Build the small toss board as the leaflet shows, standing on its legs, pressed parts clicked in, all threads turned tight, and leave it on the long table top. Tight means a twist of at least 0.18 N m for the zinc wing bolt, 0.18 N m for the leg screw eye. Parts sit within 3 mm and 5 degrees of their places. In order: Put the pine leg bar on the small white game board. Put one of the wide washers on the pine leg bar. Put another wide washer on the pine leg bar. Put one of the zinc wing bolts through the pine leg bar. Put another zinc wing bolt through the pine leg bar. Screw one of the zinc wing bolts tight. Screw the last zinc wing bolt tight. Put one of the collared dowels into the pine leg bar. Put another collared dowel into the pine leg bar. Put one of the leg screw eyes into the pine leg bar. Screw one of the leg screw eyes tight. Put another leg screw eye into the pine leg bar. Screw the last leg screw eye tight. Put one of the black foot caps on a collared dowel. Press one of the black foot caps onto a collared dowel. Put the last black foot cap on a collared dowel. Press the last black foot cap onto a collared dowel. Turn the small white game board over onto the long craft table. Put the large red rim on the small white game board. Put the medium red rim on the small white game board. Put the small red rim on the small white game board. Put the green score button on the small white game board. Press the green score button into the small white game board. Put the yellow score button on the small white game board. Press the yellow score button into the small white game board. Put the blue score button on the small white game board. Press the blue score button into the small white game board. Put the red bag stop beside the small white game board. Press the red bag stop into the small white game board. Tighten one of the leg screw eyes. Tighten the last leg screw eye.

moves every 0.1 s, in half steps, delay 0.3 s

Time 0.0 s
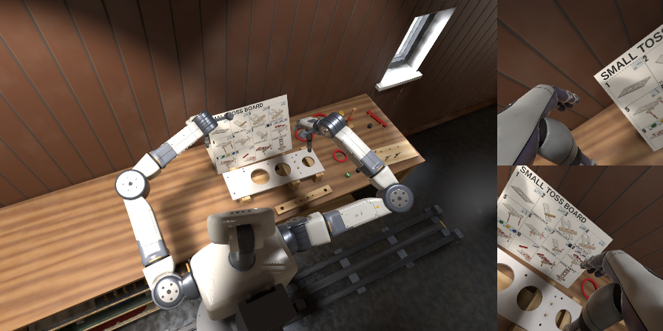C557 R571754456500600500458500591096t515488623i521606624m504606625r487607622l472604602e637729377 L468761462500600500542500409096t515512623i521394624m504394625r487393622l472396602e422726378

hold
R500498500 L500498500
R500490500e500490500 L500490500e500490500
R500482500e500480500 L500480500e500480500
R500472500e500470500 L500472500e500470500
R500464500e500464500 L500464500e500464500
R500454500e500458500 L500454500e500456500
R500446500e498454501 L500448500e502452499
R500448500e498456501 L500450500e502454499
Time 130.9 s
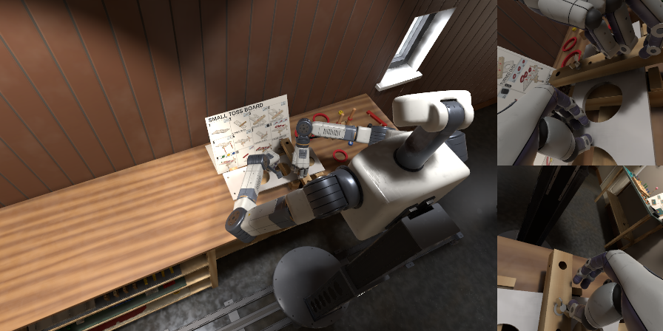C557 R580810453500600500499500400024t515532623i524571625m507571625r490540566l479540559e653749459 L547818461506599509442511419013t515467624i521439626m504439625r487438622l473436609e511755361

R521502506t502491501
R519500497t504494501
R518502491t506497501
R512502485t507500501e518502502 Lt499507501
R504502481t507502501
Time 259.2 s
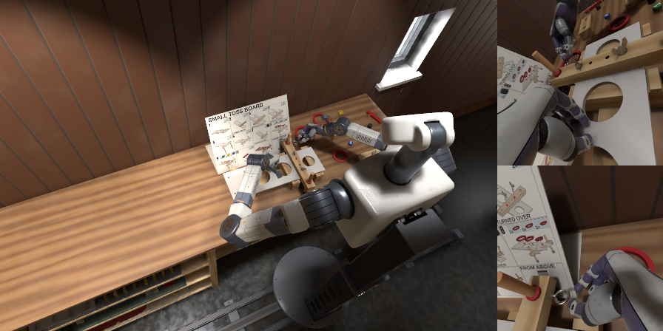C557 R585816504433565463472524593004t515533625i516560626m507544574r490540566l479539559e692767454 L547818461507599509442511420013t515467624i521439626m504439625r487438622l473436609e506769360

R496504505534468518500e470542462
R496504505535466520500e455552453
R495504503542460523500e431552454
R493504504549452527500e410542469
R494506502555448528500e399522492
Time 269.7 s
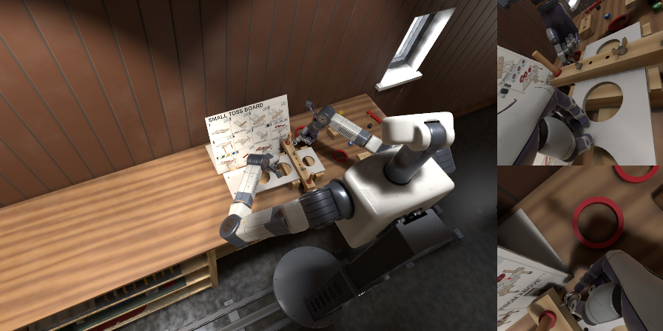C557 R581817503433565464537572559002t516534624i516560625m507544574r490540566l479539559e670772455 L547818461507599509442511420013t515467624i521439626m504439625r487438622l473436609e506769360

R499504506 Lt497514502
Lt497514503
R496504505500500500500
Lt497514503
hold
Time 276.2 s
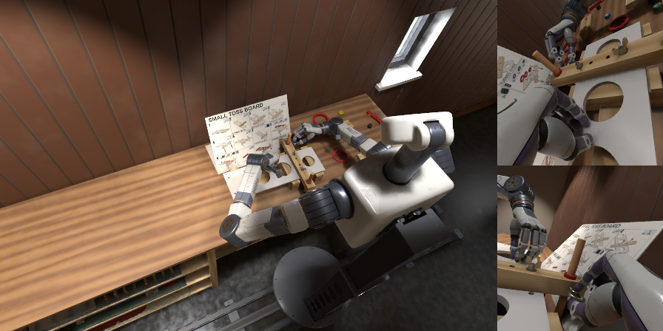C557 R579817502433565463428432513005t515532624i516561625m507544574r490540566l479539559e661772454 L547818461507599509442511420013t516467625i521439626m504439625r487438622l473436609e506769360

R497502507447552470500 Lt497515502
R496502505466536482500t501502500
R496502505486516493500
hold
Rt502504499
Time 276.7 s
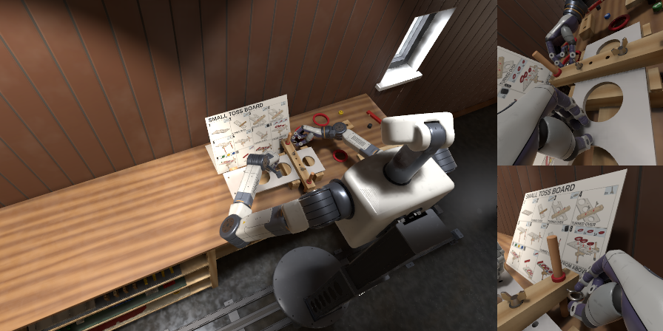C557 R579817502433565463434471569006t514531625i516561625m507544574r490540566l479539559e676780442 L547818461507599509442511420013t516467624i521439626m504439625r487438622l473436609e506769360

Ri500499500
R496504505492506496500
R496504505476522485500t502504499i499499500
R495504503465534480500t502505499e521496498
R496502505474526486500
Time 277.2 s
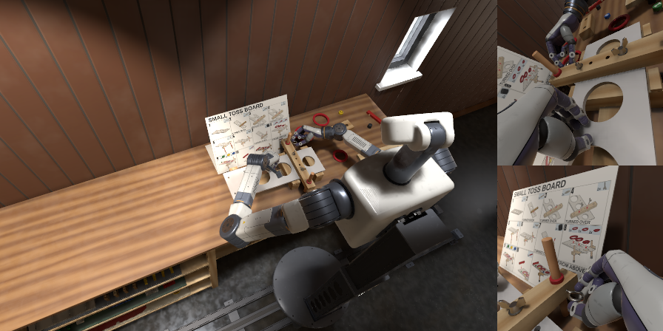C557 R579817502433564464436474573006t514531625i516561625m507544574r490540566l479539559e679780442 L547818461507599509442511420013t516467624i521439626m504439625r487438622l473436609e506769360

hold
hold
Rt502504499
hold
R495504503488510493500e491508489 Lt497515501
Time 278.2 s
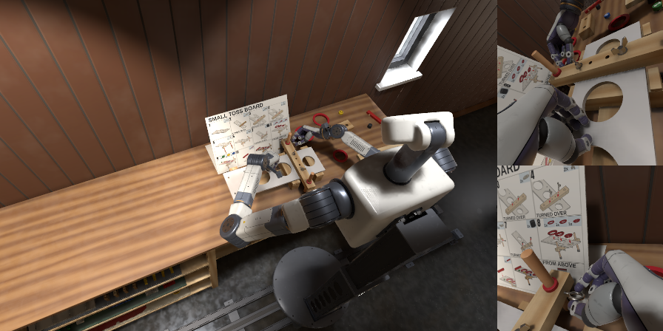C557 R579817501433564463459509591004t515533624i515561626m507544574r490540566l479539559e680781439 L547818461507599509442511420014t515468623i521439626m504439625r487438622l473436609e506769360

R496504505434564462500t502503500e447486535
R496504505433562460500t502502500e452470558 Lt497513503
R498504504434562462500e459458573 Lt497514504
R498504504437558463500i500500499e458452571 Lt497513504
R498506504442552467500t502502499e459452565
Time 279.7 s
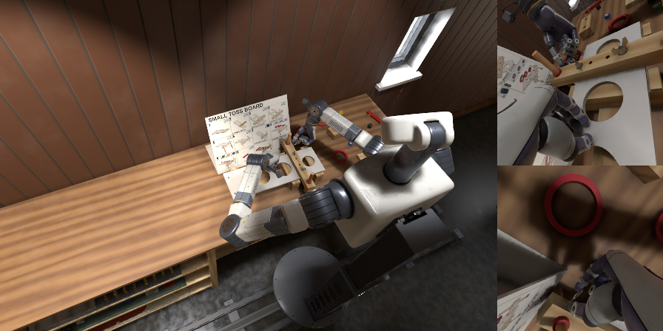C557 R579817502432564465563576517006t513531625i516562626m507544574r490540566l479539559e656769458 L547818461507599509442511420013t516467624i521439626m504439625r487438622l473436609e506769360

R518500512555448528500 Lt496514503
R527498518547454524500i499497499e582508486
R529498522538464521500t501505498
R525500520527474516500t499503499i500501500
R513500513t496498500i500502500
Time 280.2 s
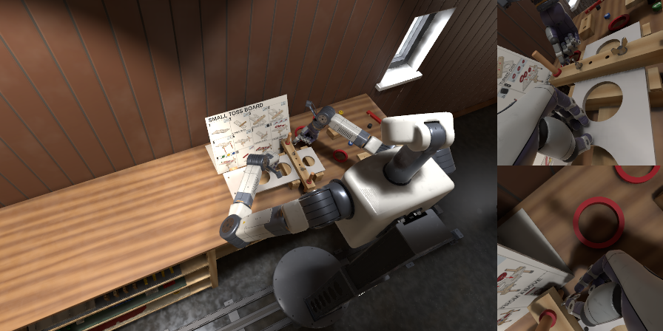C557 R581817503433565464537572559003t520533624i516560625m507544574r490540566l479539559e668773454 L547818460507599509442511420013t515467624i521439626m504439625r487438622l473436609e506769360

R503502508504496502500t495496501
hold
hold
R514504503502496492500t499495500i499505500
R534504501506488484500t499492500i499508500
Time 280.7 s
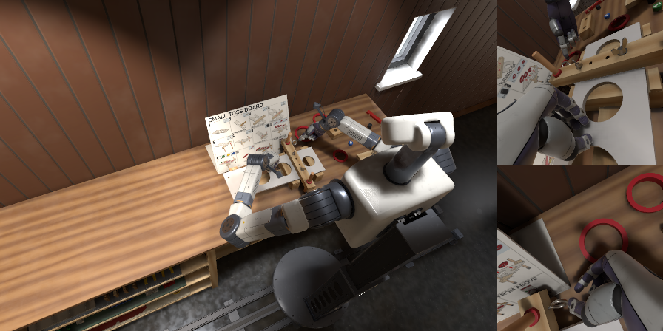C557 R586816505433565464520563575002t516534624i516560625m507544574r490540566l479539559e679773453 L547818461507599509442511420013t515467624i521439626m504439625r487438622l473436609e506769360

R565502500515478471500
R592502497520470461500 Lt497515502
R605502495523466456500
R607504494522464454500
R608506493524464453500
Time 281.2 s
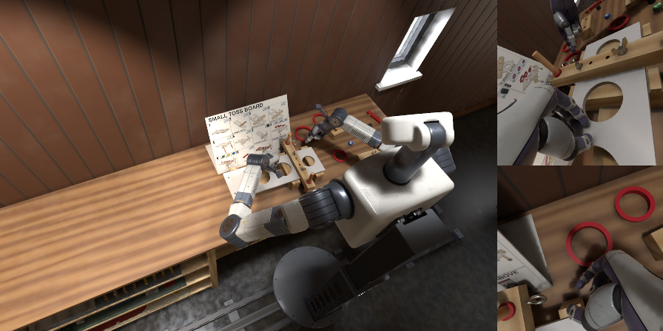C557 R597816504447576463520554582014t514526624i515567625m507544574r490540566l479539559e684771454 L547818461507599509442511420013t516467624i521439626m504439625r487438622l473436609e506769360

R608506493524466453500e567458504
R607508492523466451500
R608506493523464451500
R609508490521464452500
R609508490522464454500
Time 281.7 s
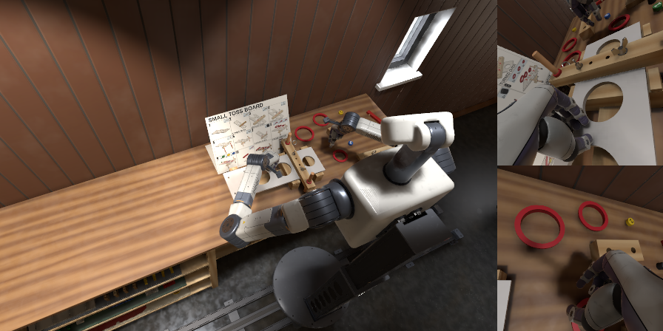C557 R627817502494596473510528596015t514525624i515568625m507544574r490540566l479539559e701762455 L547818461507599509442511420013t516467624i521439626m504439625r487438622l473436609e506769360

R609510490524466453500
R609510490524466453500
R608512489522466454500
R602512490522468457500
R579510493517474465500
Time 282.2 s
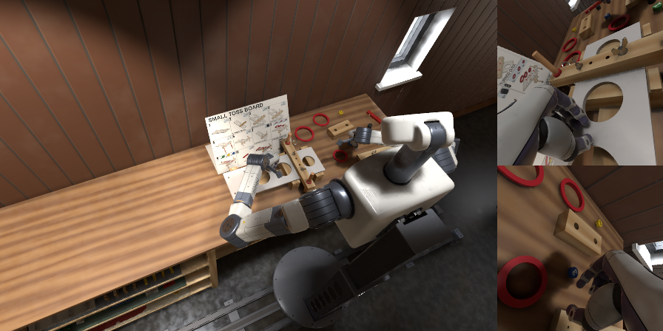C557 R658819499539592499486507599015t514525624i515568625m507544574r490540566l479539559e718751451 L547818461507599509442511420013t516467624i521439626m504439625r487438622l473436609e506769360

R553506496512482475500
R524504501
hold
R499502506499500498500
R496502505
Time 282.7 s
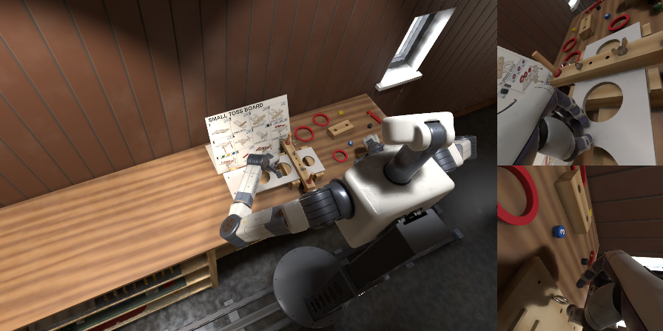C557 R680820497562575524465500594015t514525624i515568625m507544574r490540566l479539559e729743446 L547818461507599509442511420013t515467624i521439626m504439625r487438622l473436609e506769360

hold
R498506504
R499508506500498500500
R501516504e499498503
R502522503500496500500
R505526504
R505526504499496498500
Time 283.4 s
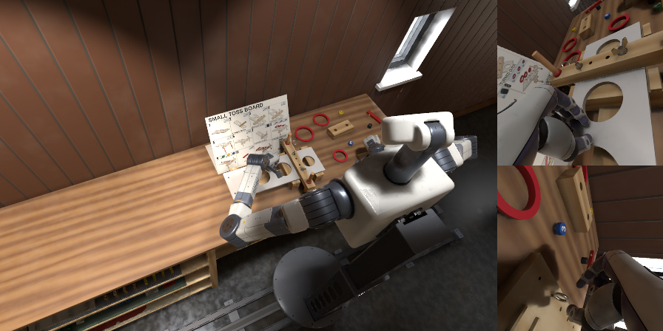C557 R681820497562574524464500593015t514525624i515568625m507544574r490540566l479539559e729742445 L547818461507599509442511420013t516467624i521439626m504439625r487438622l473436609e506769360

R507524507
R506518508
R506514508
R502508506
R501506504
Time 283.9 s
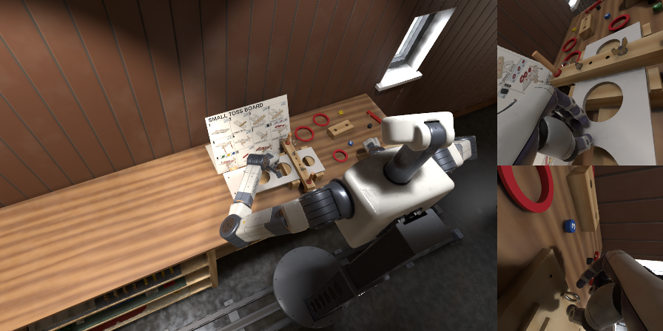C557 R683826498562574526461500592015t514525624i515568625m507544574r490540566l479539559e729743445 L547818461507599509442511420013t516467624i521439626m504439625r487438622l473436609e506769360

hold
hold
Rt500504500i500496500
hold
Rt500504500i500496500
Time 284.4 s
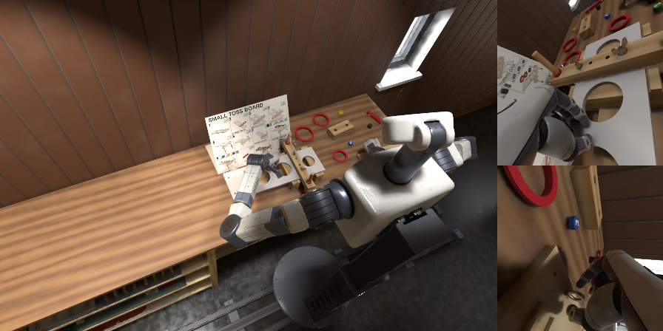C557 R684828498562574526461500592015t514525624i515568625m507544574r490540566l479539559e729743445 L547818461507599509442511420013t516467624i521439626m504439625r487438622l473436609e506768360

Rt500503500i500496500
Rt500503500i500496500
Rt500503500i500496500
Rt500503500i500496500
Rt500503500i500496500
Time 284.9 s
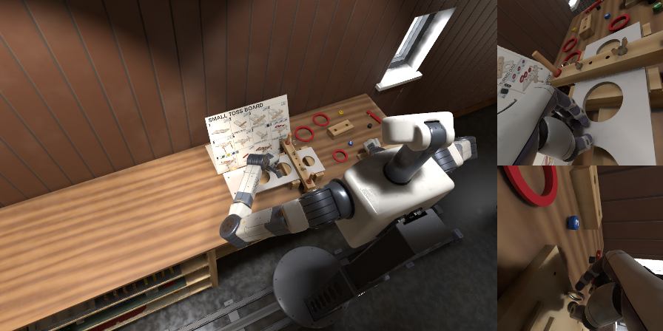C557 R684828498562574526461500592008t515530624i515563625m507544574r490540566l479539559e729743445 L547818461507599509442511420013t516467624i521439626m504439625r487438622l473436609e506768360

Rt500503500i500496500
Rt500503500i500495500 Lt497514501
Rt500503500i500495500
Rt500503500i501495500
Rt500500501 Lt497514503
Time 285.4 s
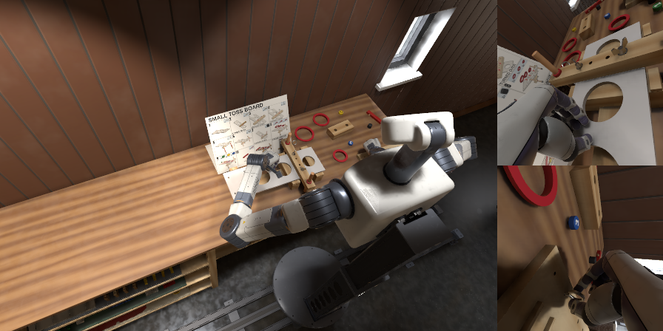C557 R684828498562574526461500592000t515535624i516557625m507544574r490540566l479539559e729743445 L547818461507599509442511420013t516467624i521439626m504439625r487438622l473436609e506768360

Rt500505499i501494498
Rt501512496i502487495m500500497r500501498l500501498
Rt502520493i503482492r500500497l501500497
Rt502517494m500500497r500500497l501501497
Rt502518493i503483492m500500497r500500497l501501498
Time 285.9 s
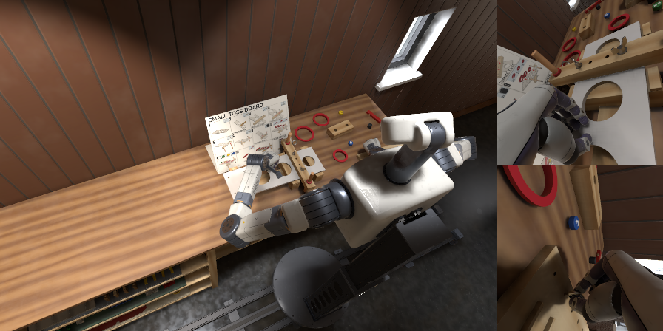C557 R684828498562574526461500592000t515538624i517550625m506544574r490540566l479539559e729743445 L547818461507599509442511420013t516467623i521439626m504439625r487438622l473436609e506769360

Ri503482492m500500497r500500497l500500498 Lt497513503
Rm500500497r500500497l500500498
Rm500500497r500500497l500500498 Lt497513504
Rt504519493i504481491m500500497r500501497l500501498
Rm500500497l500501498
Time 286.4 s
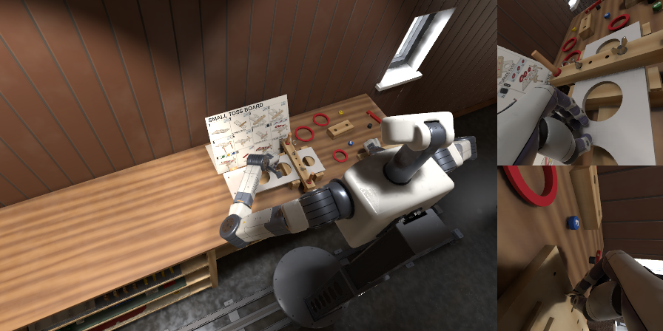C557 R684828498562574526461500592000t514541624i517549625m507544569r490540561l479540555e729743445 L547818461507599509442511420013t516467623i521439626m504439625r487438622l473436609e506769360

R498500504m500500497r500501498l500501498
Rt504520492i504481491m500501498
Rm500501498r499501499l500501499
hold
Rr499501499
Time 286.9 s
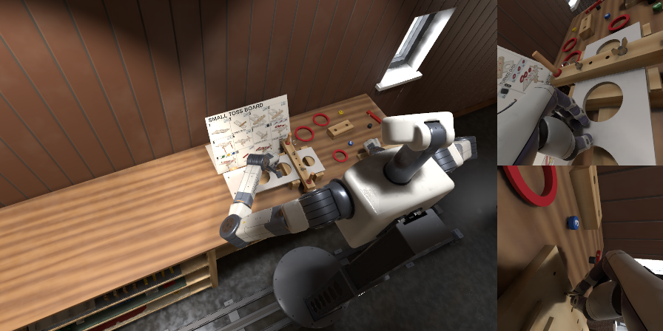C557 R684827498562574526461500592000t514540624i517548625m507544564r490541557l478541552e729743445 L547818461507599509442511420013t516467625i521439626m504439625r487438622l473436609e506768360

R496500505r500502499
R496496505
R498488504
R498482504 Lt497514502
R490478499498500504500t504520492
R481478493497502509500
R462482479493504522500
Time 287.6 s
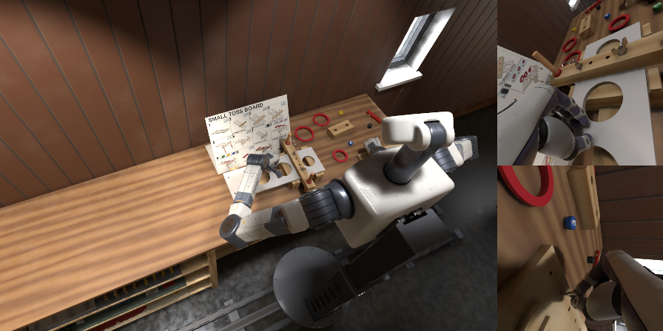C557 R684825498562574526461500592000t513540624i517548625m507545563r490543556l478542551e729742445 L547818461507599509442511420013t516467625i521439626m504439625r487438622l473436609e506768360

R441488465490506535500 Lt497514502
R424492454487506545500
R419494450486506548500
R416494450486508548500e503500498 Lt497515502
R417496447484508549500
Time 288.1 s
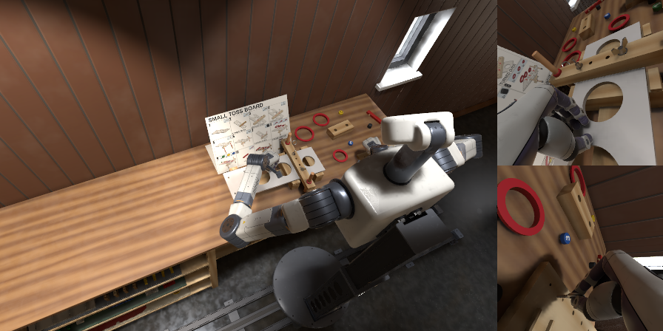C557 R675821492547586521464497593000t513541624i517548625m507545563r490543556l478542551e732739444 L547818461507599509442511420013t516467624i521439626m504439625r487438622l473436609e506768360

R418496449484508549500
R419498446485508550500
R418498449485508550500
R418498449484506549500
R418500449484506549500
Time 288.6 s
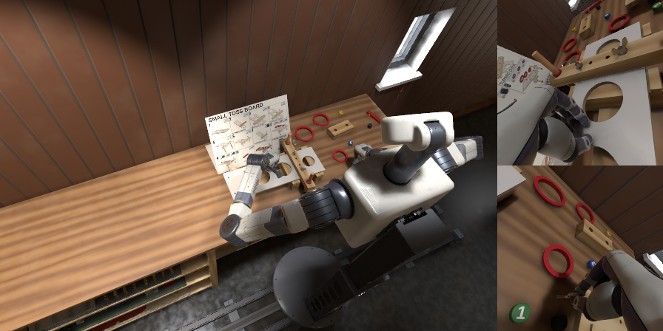C557 R652820477507599507473495596000t513541624i517548625m507545563r490543556l478542551e732740443 L547818461507599509442511420013t516467624i521439626m504439625r487438622l473436609e506769360

R418500449487508549500e491534479
R419502446485508550500
R418502444485508550500
R419502446484508549500
R420502448486508548500 Lt498514502
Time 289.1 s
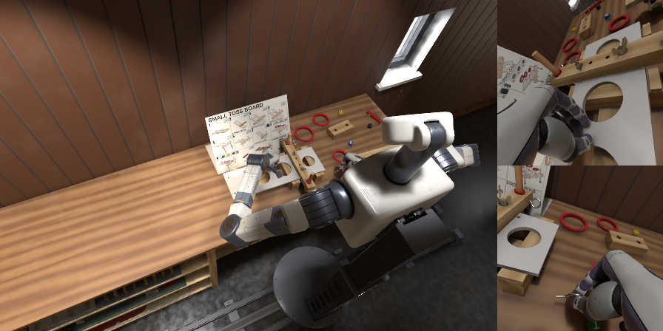C557 R630819463464593497481496598000t513541624i517548625m507545563r490543556l478542551e731747438 L547818461507599509442511420013t516467624i521439626m504439625r487438622l473436609e506769360

R430504455489506541500e477554448
R445504467492504532500e481542457
R466502482493502519500
R485502496497502509500 Lt497514503
hold
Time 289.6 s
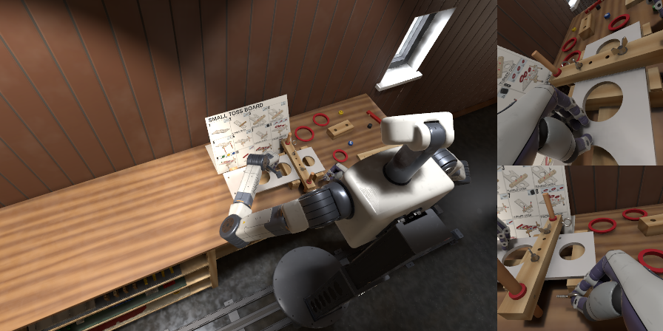C557 R610818449430570491488501599000t513541624i517548625m507545563r490543556l478542551e726761426 L547818461507599509442511420013t516467623i521439626m504439625r487438622l473436609e506769360

hold
hold
R492502506499496498500 Lt497513503
R486502507500492500500
R481500508500492500500
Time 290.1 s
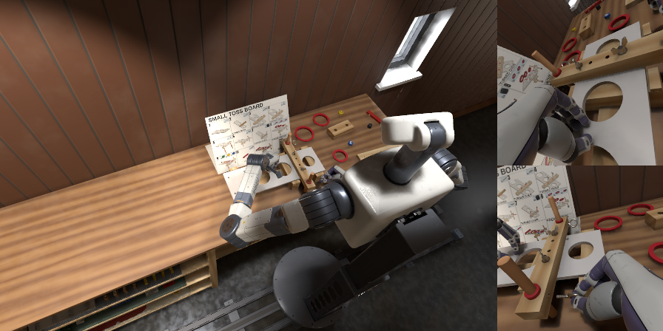C557 R607818447425565490489502599000t513541624i517548625m507545563r490543556l478542551e725764422 L547818461507599509442511420013t516467624i521439626m504439625r487438622l473436609e506769360

R481502503498492501500
R482502502
R486504500499498498500
R489502502
R492502503
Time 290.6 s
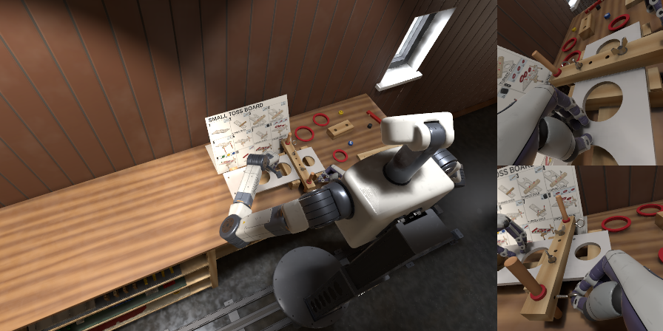C557 R604818447425565486483502599000t513541624i517548625m507545563r490543556l478542551e723764425 L547818461507599509442511420013t516467624i521439626m504439625r487438622l473436609e506769360

hold
hold
hold
R495502503
hold
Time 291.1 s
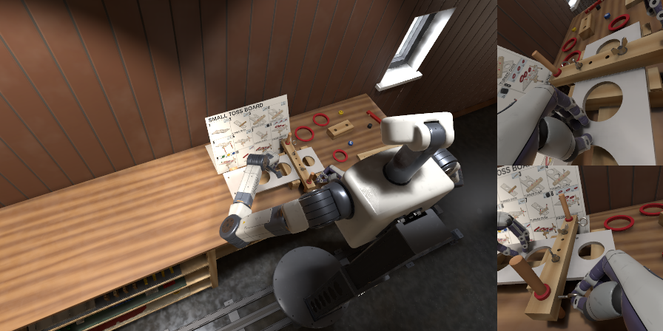C557 R602818446426565485483502598000t513541624i517548625m507545563r490543556l478542551e722766425 L547818460507599509442511420013t516467624i521439626m504439625r487438622l473436609e506769360

R493502504494500499500 Lt497514503
R492502506488500496500
R493500507477500491500t505520492
R493500507471500488500
R493500507473500489500 Lt498514502
R494500506480498492500t505515495i503485494
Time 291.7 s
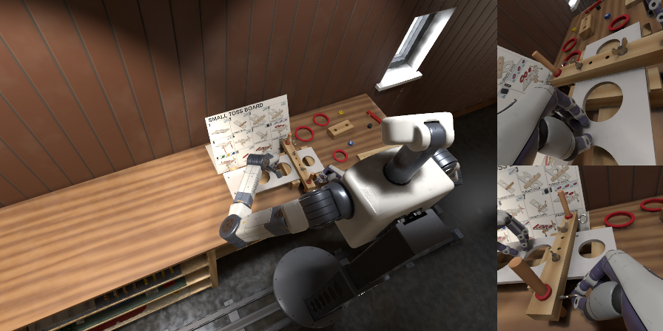C557 R602818446427566482483508598000t512541624i517548625m507545563r490543556l478542551e721766427 L547818461507599509442511420013t515467624i521439626m504439625r487438622l473436609e506769360

R496500505488498493500t502505498i501495498
Rt500499500i500501500
Rt500498500i499503501
R497502502t501493500i498510501m500499502r500499502l500499501
Rt503495500i498515502m500499506r500498504l500498503
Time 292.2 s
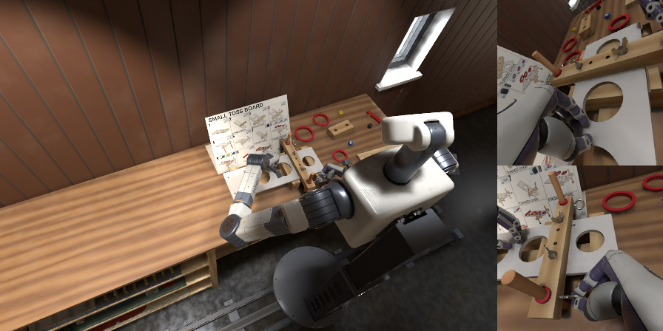C557 R602818446432567470484526595000t511539624i517548624m507545563r490543556l478542551e719763436 L547818461507599509442511420013t516467624i521439626m504439625r487438622l473436609e506769360

Rt503496500i498511500m500500507r500497505l501498506
Ri499506500m500500507r500499506l500499504
Rt502499500m500500505l500500502
Rm500499504r500501503l500500502 Lt497515502
Rm500500502r500500502
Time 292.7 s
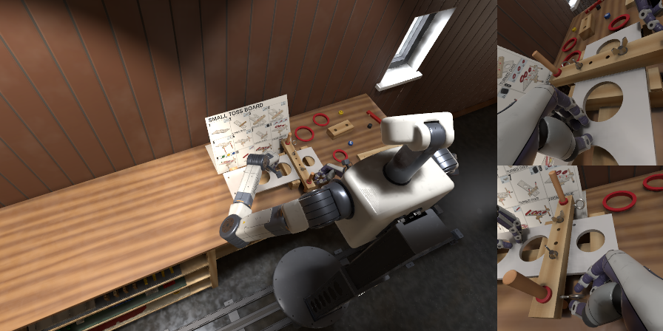C557 R602818446432567470484526595004t513533624i515561626m507544569r490541560l478540555e719762436 L547818461507599509442511420013t516467624i521439626m504439625r487438622l473436609e506769360

Rr500500502
Rl501500501
Rm500500501r500499501
Lt497514503
Rl500499501
R496502505503492501500t500501500i500499500
R497500507510476501500e503478527
R501500509517466501500
R501500509519460500500
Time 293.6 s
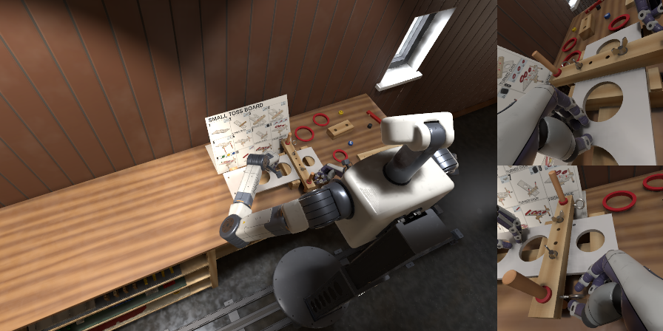C557 R602818446432567470484526595005t515532624i515562626m507544574r490540566l479540559e719762436 L547818461507599509442511420013t516467624i521439626m504439625r487438622l473436609e506769360

R499500506500484493500
R497500507471526478500e479502526
R496500505448558465500
R497502502440570460500
R497502502439572459500
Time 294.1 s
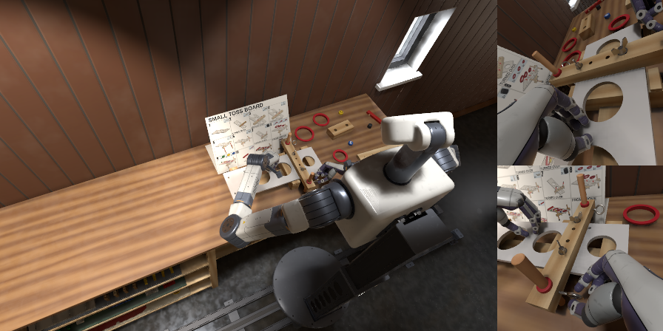C557 R603818447440571462463517591004t515533624i515561626m507544574r490540566l478539559e720757444 L547818461507599509442511420013t516467624i521439626m504439625r487438622l473436609e506769360

R497502502439572459500e430540513 Lt497515502
R495502503438572457500
R495502503439572459500
R495502503439572459500
R495502503438572457500t503501500i500499499
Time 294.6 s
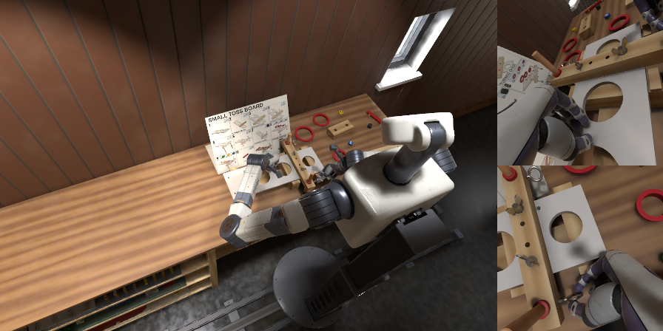C557 R603817446440570461527563573005t514532624i515561626m507544574r490540566l478539559e707765447 L547818461507599509442511420013t516467624i521439626m504439625r487438622l473436609e506769360

R500500507466540474500
R509498513516482509500i500498499e524484508
R518498519552438535500t503501500e577458507
R527496523568420544500t503501500e600444499
R523498521569416546500t502501500
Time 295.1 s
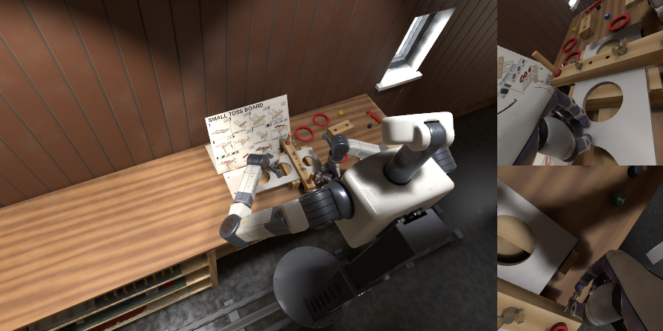C557 R603817446441571461573567511006t514532624i515562626m507544575r490540566l478539559e692773447 L547818461507599509442511420013t516467624i521439626m504439625r487438622l473436609e506769360

R512498514569416546500t499500500
R503500508569416546500i500500501
R498500504570416547500
R498502504570416547500
R498502504570416547500
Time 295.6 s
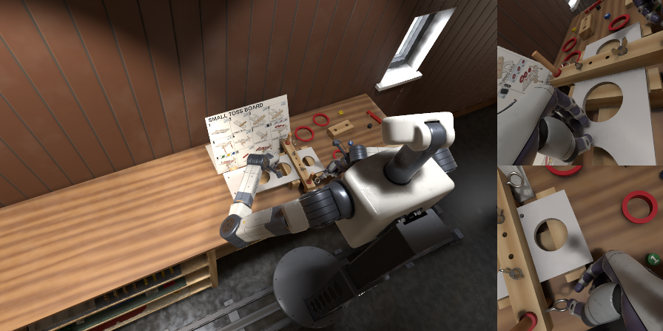C557 R608816450441571461518558579004t517533624i516560625m507544575r490540566l478539559e714760446 L547818461507599509442511420013t515467624i521439626m504439625r487438622l473436609e506769360

R498502504570416547500
R497504502567416547500 Lt497514502
R497504502567416547500
R498502504568416548500e473528506
R497504502568416548500
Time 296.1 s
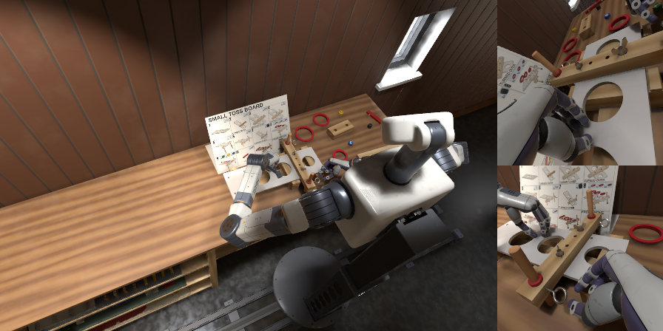C557 R608816451441571462440494580004t515533624i516560626m507544575r490540566l478539559e725750443 L547818461507599509442511420013t515467624i521439626m504439625r487438622l473436609e506769360

R496504501567416547500 Lt497514503
R490502499568416544500
R484504498568416544500
R478506493552434535500
R468508488525466517500
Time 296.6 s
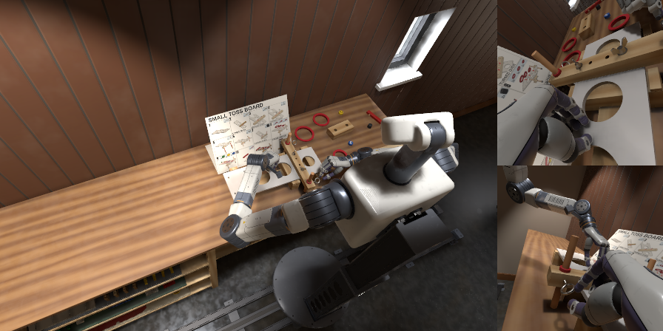C557 R608816450441571462424436499004t515533624i516560626m507544575r490540566l478539559e717756447 L547818461507599509442511420013t515467624i521439626m504439625r487438622l473436609e506769360

R470506487491506494500
R481504493458548473500
R493502500439574459500
R498502504431584454500
R496502505430586453500i500500499
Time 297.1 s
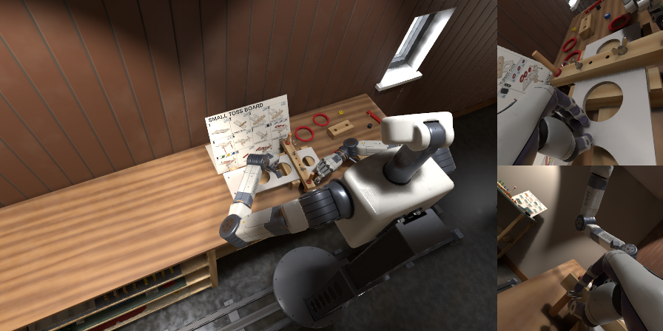C557 R603817447441571461449430450004t515533624i516560626m507544575r490540566l478539559e705761453 L547818461507599509442511420013t516467624i521439626m504439625r487438622l473436609e506769360

R496502505430586453500t502503499
R496502505431586454500t502504499
R496502505430586455500
R498502504429586454500t503506499i500498499
R497500502428586452500t503512497i501492497m500500498r500500499l501500499
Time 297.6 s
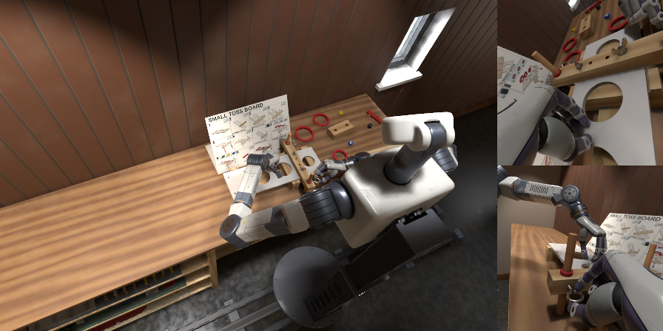C557 R602817447442571461419454536008t513530625i516562626m507544575r490540566l478539559e719757444 L547818461507599509442511420013t515467624i521439626m504439625r487438622l473436609e506769360

R496500501429584451500t503519494i502485495m500500497r500500497l501500497e471526507
R494502502429584451500t504525491i503480492m500500497
R496502505430584453500t504522491i503484493m500500497r500500497l501500497e437546513 Lt498514502
R496500508429584451500t504515494i502491496m500500497r500500497l501501497
R498498508429584451500t504507498i501497499m500500497
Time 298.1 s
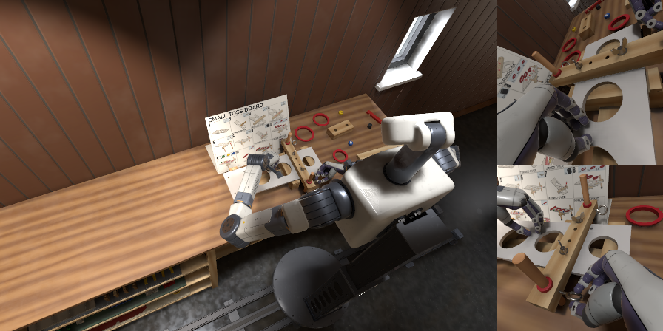C557 R602817446441570461467522592000t513536623i517554623m507544573r490540565l479539558e719758443 L547818461507599509442511420013t515467624i521439626m504439625r487438622l473436609e506769360

R499498506429584451500t505502500i500501501m500500497r500500497l500500498 Lt497514503
R499498506429584451500t504499501i499503502m500500497r500500497l500500498e415538506
R498500504429582451500t504498501i498503501m500500497 Lt497514503
R498500501443564461500t504495502i498504501r500501499l500501499
R497498499472532480500r499502500l500501501
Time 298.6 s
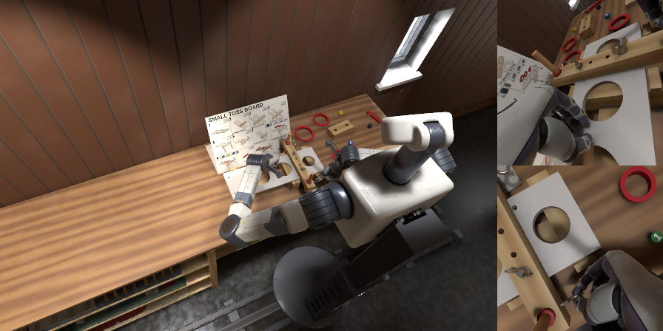C557 R602818446440570462547570555000t512542621i518551622m507544568r490540560l479540554e701770445 L547818461507599509442511420013t516467624i521439626m504439625r487438622l473436609e506769360

Rt504497502i500498500m500500502r499502501
R495498503499500498500t503496502i500497500m500500503r500501502l500500502
Ri500497500m500500504r500500503l500499502
Rl500499503
R495500503505494504500t502495501i500498499m499500502r500499503
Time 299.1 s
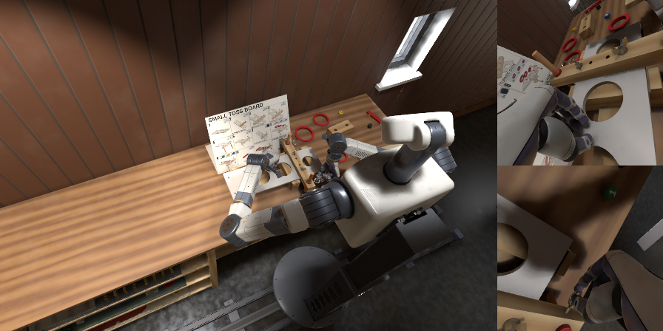C557 R603818446441571462577564500000t513541622i516559625m507544566r490541559l479541553e689775445 L547818461507599509442511420013t516467624i521439626m504439625r487438622l473436609e506768360

R502500511528468520500m499500502
R511498517553438537500l501500501
R522496522566420545500m500500502r500500501
R526496521569416546500t501499501e610438499
R518498517569416546500t500496501i499503500m500500502r500500502l500500502e604436494
